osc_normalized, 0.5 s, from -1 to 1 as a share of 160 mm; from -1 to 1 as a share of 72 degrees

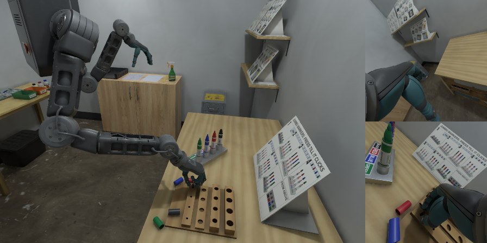R 293 -553 48, -1 0 -100, 81 -58 0, 18, tips 15 30 124, 23 63 125, 6 63 125, -10 40 66. L 454 70 421, 0 0 -100, -100 0 0, 96, tips 15 12 123, 21 -106 124, 4 -106 125, -13 -107 122. Camera -189 -1026 669, 59 67 -44, 76 -65 2

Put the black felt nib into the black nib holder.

[0.004, 0.003, -0.040, 0.000, 0.000, 0.000, 0.64, 0.000, 0.000, 0.000, 0.000, 0.000, 0.000, 0.000, 0.000, 0.000, 0.000, 0.000, 0.000, 0.000, 0.000, 0.000, 0.000, 0.000, 0.000, -1.00, 0.000, 0.000, 0.000, 0.000, 0.000, 0.000, 0.000, 0.000, 0.000, 0.000, 0.000, 0.000]
